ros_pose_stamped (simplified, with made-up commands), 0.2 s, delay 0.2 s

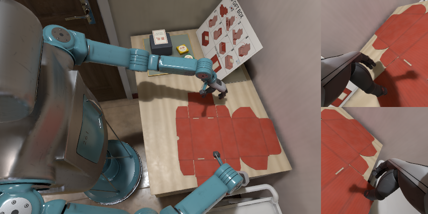R 649 -181 875, -14 1 -99, 99 -5 -14, 52, tips 15 13 124, 21 80 126, 4 81 126. L 658 217 875, -10 0 -99, -99 5 10, 73, tips 15 -3 125, 21 -91 126, 4 -91 125. Base. Camera 355 -241 1704, 4 45 -89, 100 -7 1
right_pose: {position: {x: 0.6490, y: -0.1808, z: 0.8747}, orientation: {x: -0.722, y: -0.688, z: 0.050, w: 0.051}}
right_gripper: {position: 0.0520}
right_thumb: {thumb_x: 0.0152, thumb_y: 0.0135, thumb_z: 0.1241}
right_index: {index_x: 0.0208, index_y: 0.0804, index_z: 0.1256}
right_middle: {middle_x: 0.0041, middle_y: 0.0805, middle_z: 0.1256}
left_pose: {position: {x: 0.6584, y: 0.2171, z: 0.8751}, orientation: {x: 0.689, y: -0.723, z: -0.037, w: 0.035}}
left_gripper: {position: 0.0729}
left_thumb: {thumb_x: 0.0153, thumb_y: -0.0028, thumb_z: 0.1246}
left_index: {index_x: 0.0211, index_y: -0.0908, index_z: 0.1256}
left_middle: {middle_x: 0.0042, middle_y: -0.0906, middle_z: 0.1253}
base: {forward: 0.0000, left: 0.0000, turn_left: 0.000}

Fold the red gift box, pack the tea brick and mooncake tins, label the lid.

right_pose: {position: {x: 0.6453, y: -0.1806, z: 0.8385}, orientation: {x: -0.722, y: -0.688, z: 0.050, w: 0.051}}
right_thumb: {thumb_x: 0.0153, thumb_y: 0.0135, thumb_z: 0.1241}
right_index: {index_x: 0.0211, index_y: 0.0795, index_z: 0.1257}
left_pose: {position: {x: 0.6543, y: 0.2174, z: 0.8400}, orientation: {x: 0.689, y: -0.723, z: -0.037, w: 0.034}}
left_gripper: {position: 0.0732}
left_thumb: {thumb_x: 0.0154, thumb_y: -0.0025, thumb_z: 0.1246}
left_index: {index_x: 0.0210, index_y: -0.0909, index_z: 0.1255}
left_middle: {middle_x: 0.0042, middle_y: -0.0913, middle_z: 0.1253}
base: {forward: 0.0001, left: 0.0000, turn_left: 0.000}
